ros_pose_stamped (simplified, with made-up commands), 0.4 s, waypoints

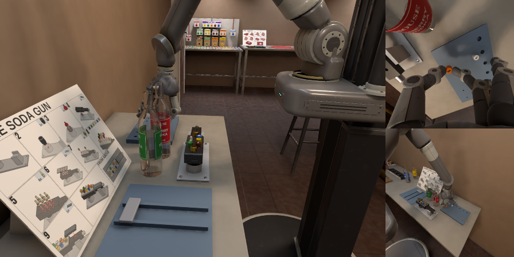R 570 -44 94, 6 -2 -100, 93 -36 6, 11, tips 0 -20 176, 30 100 175, 0 15 178, -30 99 174. Base. Camera 298 879 451, 15 -91 -39, -98 -17 2
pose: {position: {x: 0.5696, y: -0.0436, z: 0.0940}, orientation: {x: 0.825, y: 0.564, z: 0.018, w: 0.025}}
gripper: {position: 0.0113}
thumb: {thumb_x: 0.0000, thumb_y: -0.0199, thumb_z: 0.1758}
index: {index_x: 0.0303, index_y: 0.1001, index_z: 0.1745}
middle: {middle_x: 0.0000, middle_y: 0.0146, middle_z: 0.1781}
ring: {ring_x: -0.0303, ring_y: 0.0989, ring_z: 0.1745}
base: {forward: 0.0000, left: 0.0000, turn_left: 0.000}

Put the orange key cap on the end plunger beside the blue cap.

pose: {position: {x: 0.5230, y: -0.0761, z: 0.1391}, orientation: {x: 0.642, y: 0.767, z: 0.019, w: 0.017}}
gripper: {position: 0.0000}
thumb: {thumb_x: 0.0000, thumb_y: -0.0133, thumb_z: 0.1730}
index: {index_x: 0.0303, index_y: 0.0979, index_z: 0.1750}
middle: {middle_x: 0.0000, middle_y: 0.0036, middle_z: 0.1735}
ring: {ring_x: -0.0303, ring_y: 0.0956, ring_z: 0.1759}
base: {forward: 0.0000, left: 0.0000, turn_left: 0.001}
